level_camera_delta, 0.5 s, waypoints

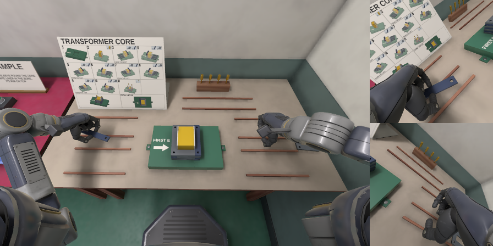R 270 478 278, 0 100 0, 0 0 100, 16, tips 17 25 107, 17 69 107, 7 44 74, -10 40 66, -21 39 59. L -350 525 309, 20 98 -8, -33 -1 -95, 8, tips 18 -30 107, 18 -62 108, 6 -45 63, -10 -42 56, -22 -42 51. Base. Head 0 55. Camera 591, 0 82 57, 100 0 0

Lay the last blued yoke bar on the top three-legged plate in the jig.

R500500500500500500501t500500500m500500499r500500500l500500500 L634483515499565498492t500494497i501508496m500500500r500500500l501501501 B500500500
